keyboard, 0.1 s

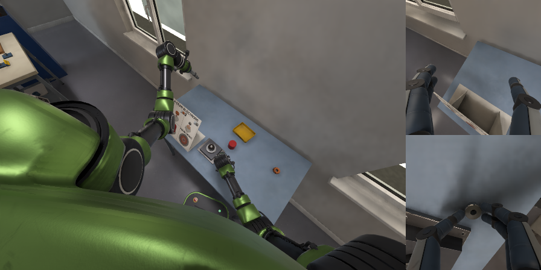R 117 953 273, -3 99 -10, -24 -11 -97, 29, tips 0 -24 145, 12 21 146, -12 22 147. L -105 568 772, 2 80 60, 92 22 -32, 126, tips 0 75 145, 12 -74 147, -12 -74 147. Camera 1829, 0 87 48, 100 0 0

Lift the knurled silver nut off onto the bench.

R> a3 r15 w8 e1 z30 thumb 0 -5 0 index 0 5 0 middle 0 4 0
